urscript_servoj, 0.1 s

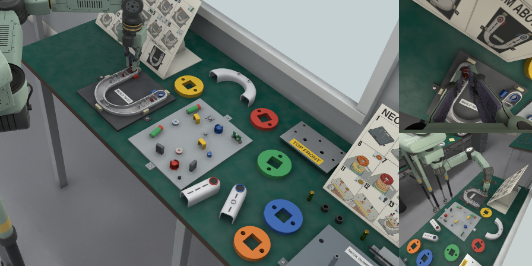R joints -67 104 88 100 76 90 -66, 715 145 50, 0 0 -100, 55 -83 0, 12. Torso joints 589. Base. Camera -10 -937 1093, 49 48 -73, 77 -63 10
servoj([-1.1746, 1.8085, 1.5289, 1.7384, 1.3322, 1.5730, -1.1526])
rq_move(229)
set_torso([0.589])
set_base([0.000, 0.000, 0.0000])

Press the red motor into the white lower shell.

servoj([-1.1698, 1.7996, 1.5448, 1.7406, 1.3413, 1.5674, -1.1561])
rq_move(255)
set_base([0.000, 0.000, 0.0003])
